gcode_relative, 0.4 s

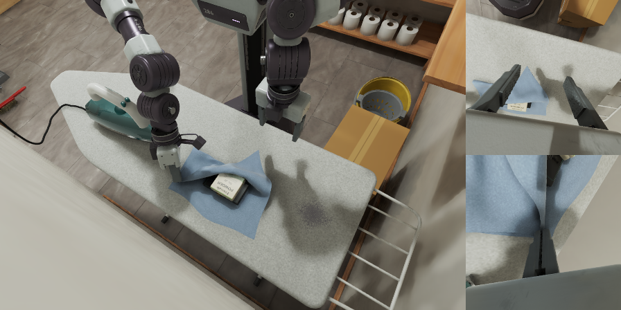R 624 160 888, 37 22 -90, 64 64 42, 1. L 398 345 984, 0 0 -100, 3 100 -1, 82. Camera 755 497 1567, -35 -32 -88, -53 84 -9

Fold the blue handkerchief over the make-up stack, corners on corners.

T1 G91 G1 X0.1 Y-0.3 Z5.0 A0.0 B0.1 C0.0 S34.6
T2 G91 G1 X31.9 Y-28.8 Z-34.4 A0.0 B0.2 C6.5 S36.9
